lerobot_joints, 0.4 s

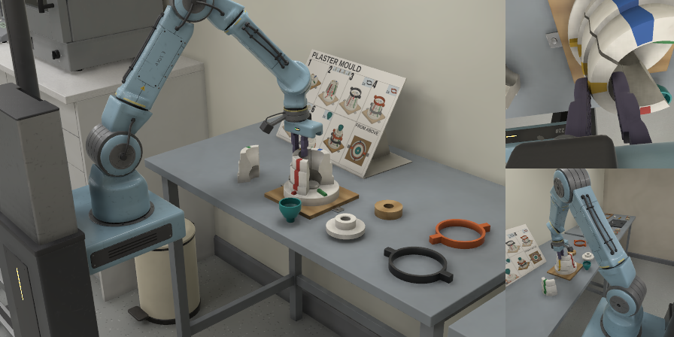R joints 9 30 -19 110 -1 48 -51, 493 -195 975, 0 -4 -100, 6 -100 4, 20. Torso joints 534. Base. Camera -694 -1514 1714, 56 72 -41, 78 -63 -4
{"j1.pos": 9.1, "j2.pos": 29.7, "j3.pos": -19.3, "j4.pos": 109.8, "j5.pos": -1.0, "j6.pos": 48.1, "j7.pos": -50.6, "grip.pos": 27, "t1.pos": 534.0, "forward.pos": 0.0, "left.pos": 0.0, "turn_left.pos": 0.0}

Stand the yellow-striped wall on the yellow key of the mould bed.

{"j1.pos": 9.3, "j2.pos": 30.1, "j3.pos": -19.1, "j4.pos": 109.9, "j5.pos": -0.7, "j6.pos": 47.6, "j7.pos": -50.7, "grip.pos": 44, "t1.pos": 534.0, "forward.pos": 0.0, "left.pos": 0.2, "turn_left.pos": 0.0}
